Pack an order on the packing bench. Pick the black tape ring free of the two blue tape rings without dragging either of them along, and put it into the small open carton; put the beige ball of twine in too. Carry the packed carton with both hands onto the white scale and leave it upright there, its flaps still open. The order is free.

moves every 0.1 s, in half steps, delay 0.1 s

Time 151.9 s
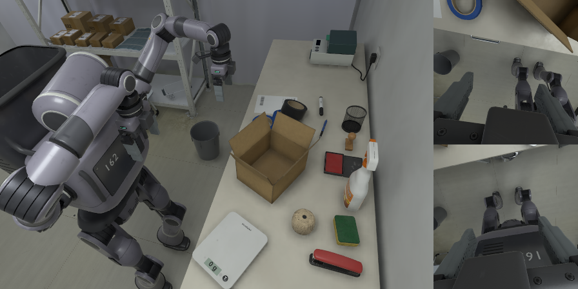C547 R434640375499600500470500405094e405598311 L490655453499600500470500405094e437609501

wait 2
L502500507
L507498514499498498500
L511496523497496495500e487502511
L512494534498494493500e481502516
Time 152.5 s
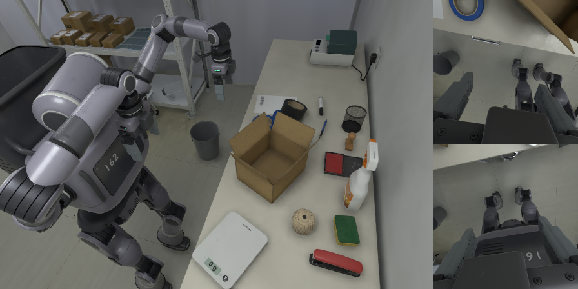C547 R434640375499600500470500405094e405598311 L491654455500600499471499404094e437609502

L514492543496494493500e478506521
L516492551494494492500e477510525
L520494561494492492500e475512527
L520498569494492490500e472516530
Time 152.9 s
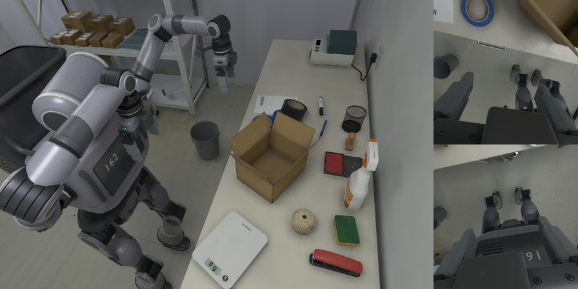C547 R434640375499600500470500405094e405598311 L495653467507600495476497403094e431611508

L518502575493492488500e469522533
L515506580492492490500e468526535
L513512586492492490500e468532535
L515520588492492490500e471538534
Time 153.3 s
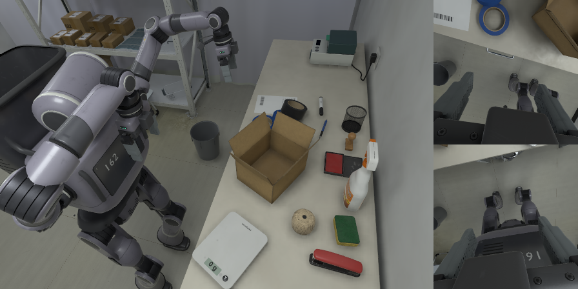C547 R434640375499600500470500405094e405598311 L498654482514599490481493402094e426615513

L513528586490494489500e473542532
L512538582490496491500e476546531
L512548575492498492500e482552529
L512558567494502492500e487556526
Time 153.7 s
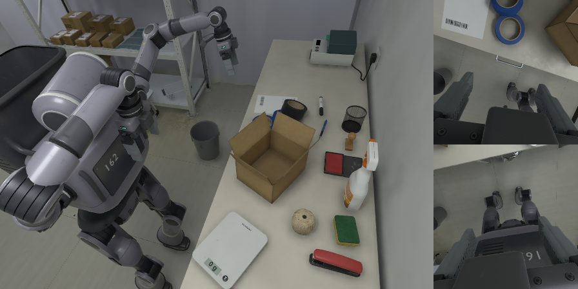C547 R434640375499600500470500405094e405598311 L500661500522596483484487402094e420625521

L515564555494504492500e495558521
L518572544493506494500e504558516
L521576530495510495500e510560511
L525576517497514495500e515560506
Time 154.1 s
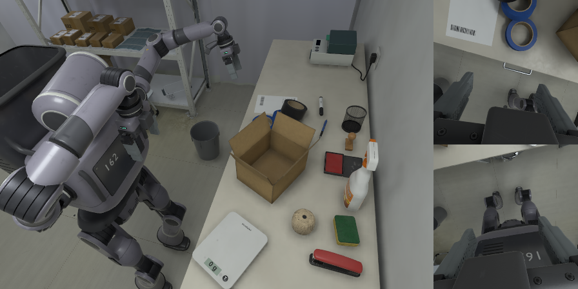C547 R434640375499600500470500405094e405598311 L504678511526594476477482404094e419641526

L530574504499518496500e525554500
L535574490501522494500e532548496
L540568479506524493500
L540558471508524494500
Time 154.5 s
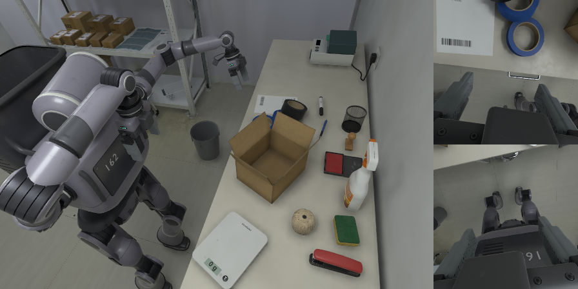C547 R434640375499600500470500405094e405598311 L512693510526593473461484409094e426652525

Re500498500 L544548466508526494500e542528482
L546540464510528492500e547518479
L552530458515532489500e552510476
L551522455519532490500e548502475
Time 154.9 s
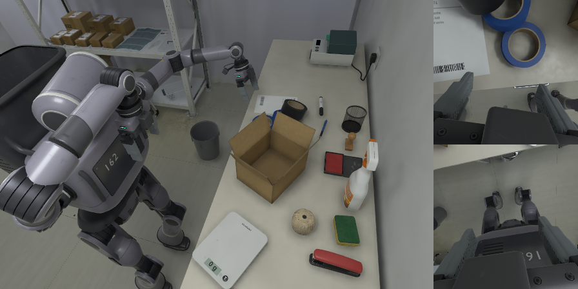C547 R434640375499600500470500405094e405598311 L521702503526593474445492417094e433656522

L544510464519528490500e541496475
L543502468519528488500e537496476
L542496472519526488500e535490476
L541490475519524490500e533484477
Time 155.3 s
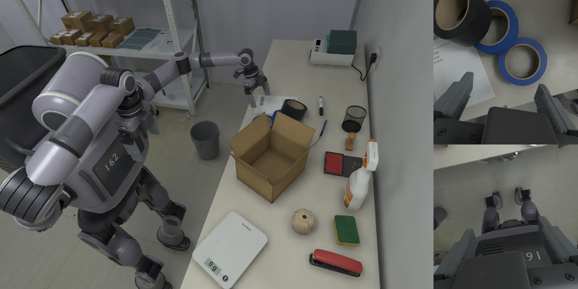C547 R434640375499600500470500405094e405598311 L532703495528594482427510433094e444656515

L536484478519522490500e528482478
Re500502500 L533480484519518490500e523482481
L530480489519516490500e521480481
L525480492517514492500e514482485
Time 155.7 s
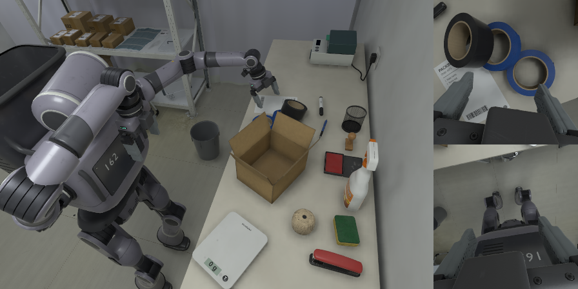C547 R434640375499600500470500405094e405598311 L539699491533594491419524447094e450652510

L520480493514512493500e509484488
L517482496512510495500e511488488
L513486497509506496500e506488491
L509492498505504497500
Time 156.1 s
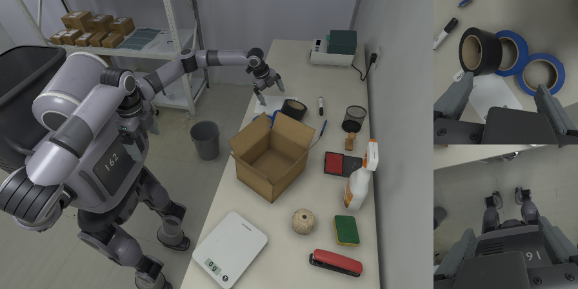C547 R434640375499600500470500405094e405598311 L543695490536593497416531456094e452649507

L504496499
hold
hold
hold
R500510500e500508500 L500510500e500508502
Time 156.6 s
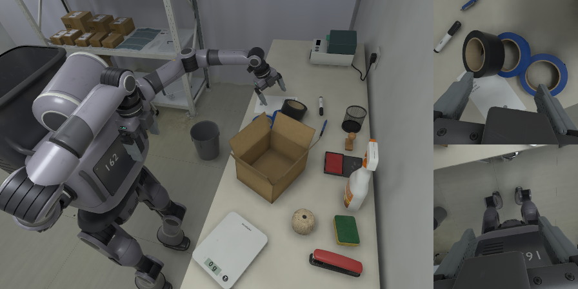C547 R434640375499600500470500405094e405598311 L544695490537593498416532457094e453648507

R500526500e500524500 L500526500e500524502
R500540500e500538498 L500540500e500538502
R500546500e502544499 L500546500e500544502
R500544500e500544498 L500544500e500542502
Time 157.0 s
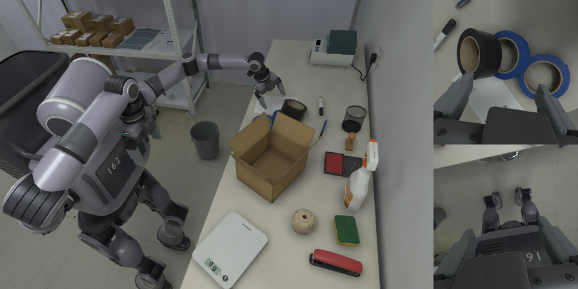C547 R434646375499600500470500405094e405603311 L544701490537593497416532456094e453653507

R500534500e498540501 L500536500e500540500
R500518500e497524503 L500518500e500526500
hold
hold
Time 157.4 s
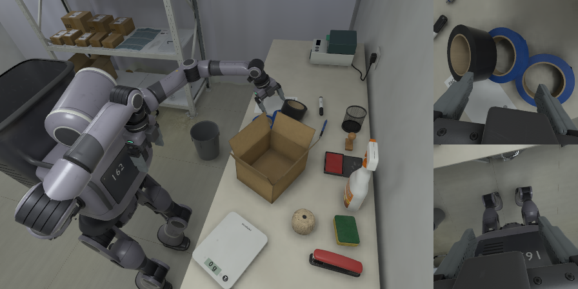C547 R434652375499600500470500405094e405611311 L544707490537593497416532456094e453661507

hold
hold
L510502502502500500492
L522502504
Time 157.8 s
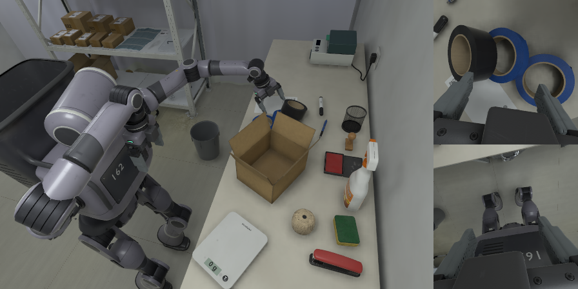C547 R434652375499600500470500405094e405610311 L544707490537593498416532457094e453661506

L538504506504500501500
L552508507504498499492
L554514508504498499500
L546520507504500499492
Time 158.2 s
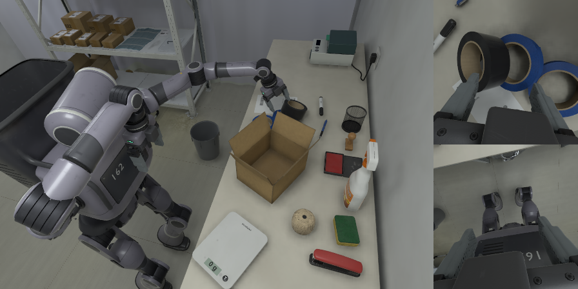C547 R434652375499600500470500405094e405610311 L553709491537593500416533457078e459661500

L532528504
L522534502502500500492
L516530502
L512526501500498500492
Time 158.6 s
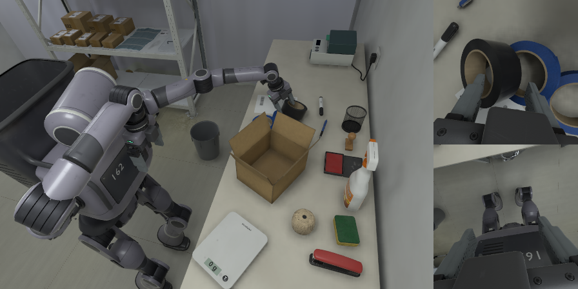C547 R434652375499600500470500405094e405610311 L559715492536593502416533458062e466664488

L508518500
L504510501500500498492
L502504500
L500502502500500500492
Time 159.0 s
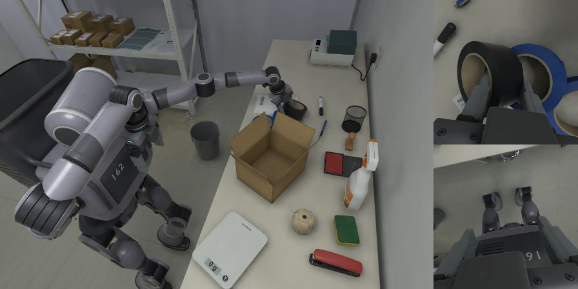C547 R434652375499600500470500405094e405610311 L560718492537593502416534457046e468666484

hold
L500500498500500500492
hold
L500506502500500500492
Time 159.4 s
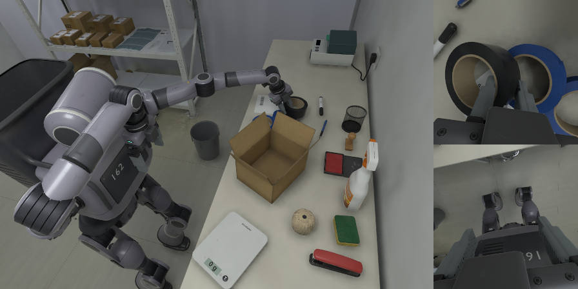C547 R434652375499600500470500405094e405610311 L561718492537593502416534457032e468666484

R502500500
L500506502500500500492
hold
hold
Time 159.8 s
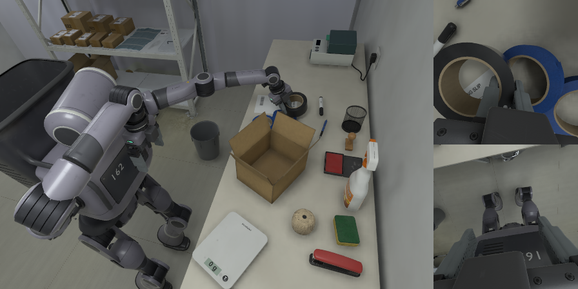C547 R434652375499600500470500405094e405610311 L560718492537593502416534457022e468666485

hold
L500500500500500500492
L500494500
L500482500
L502466500
L501448494500498500500
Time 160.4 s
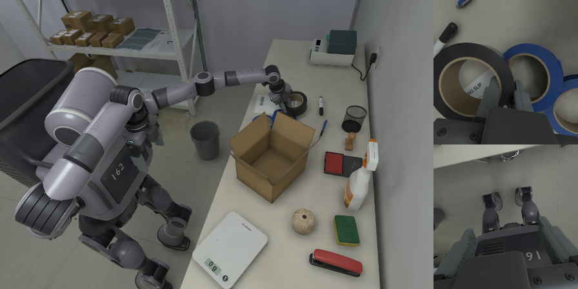C547 R434652375499600500470500405094e405610311 L560716492536593501416533457022e468665485

L499436487
L499430473499496498500
L497428454497492497500
L495428439497488497500e494460500
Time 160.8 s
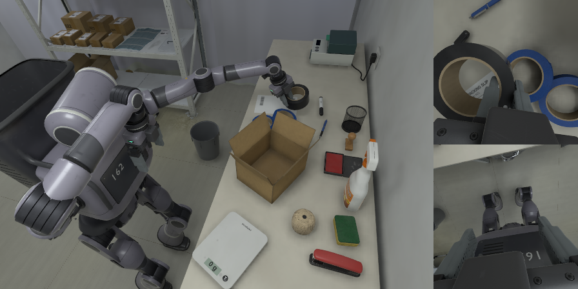C547 R434652375499600500470500405094e405610311 L560702488537593502417533454022e468659484

L492428428497486497500
L487430422496486499500
L485434422494486499500
L483438419494486499500
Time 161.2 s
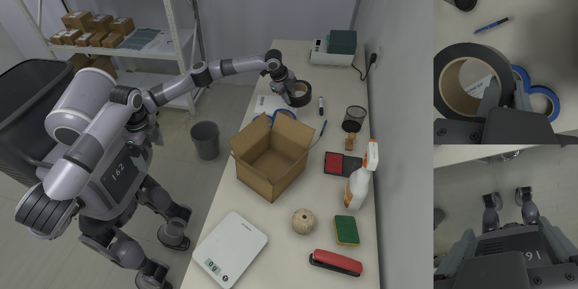C547 R434652375499600500470500405094e405611311 L558685470538593503424533444022e467650481

L480440418494486500500
L476446415493484502500
L473452411491484502500e503468466
L472460408491484504500e502470459
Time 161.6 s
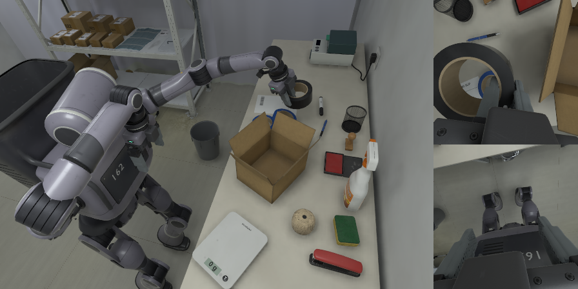C547 R434652375499600500470500405094e405610311 L553674451536593502431528433022e468643475

L470466408493482504500e504476453
L468476405492480506500e503484449
L467484403490480508500e504486445
L467492403490480508500e503490441
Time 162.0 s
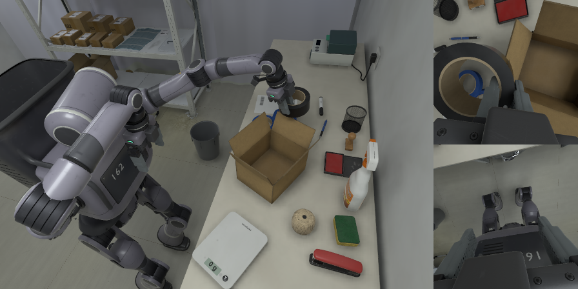C547 R434652375499600500470500405094e405610311 L546669431531595501441520422022e469639464

L467500401490480508500e503494439
L470506406491480510500
L475512413491482510500
L480512433494486507500
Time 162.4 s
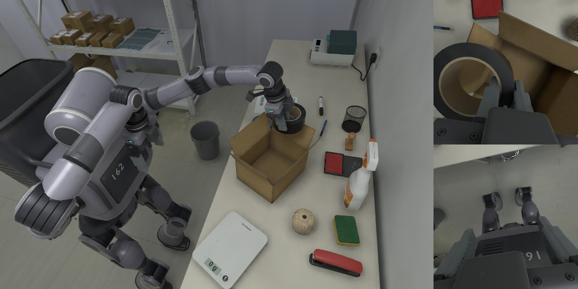C547 R434652375499600500470500405094e405610311 L540669413525597499451512414022e469639453

L486508457495490503500
L494502482
hold
hold
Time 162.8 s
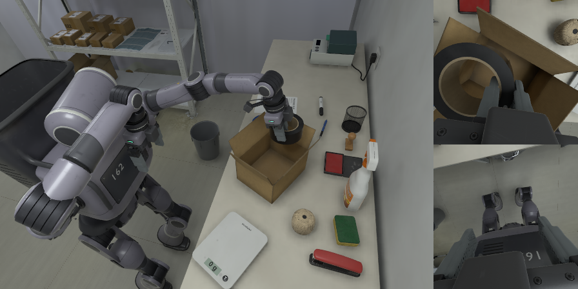C547 R434652375499600500470500405094e405610311 L538671405523597497456508411022e469640445

L500510500502500500500
L500526500
L500548500
L500564502
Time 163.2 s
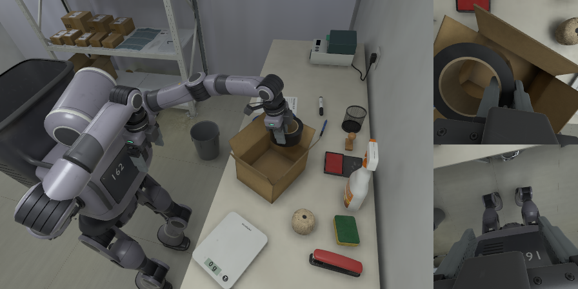C547 R434652375499600500470500405094e405610311 L538677404522597498456508411022e470643448

L498574501502502500500e511528532
L498578500e508526525
L498578500
L498580501
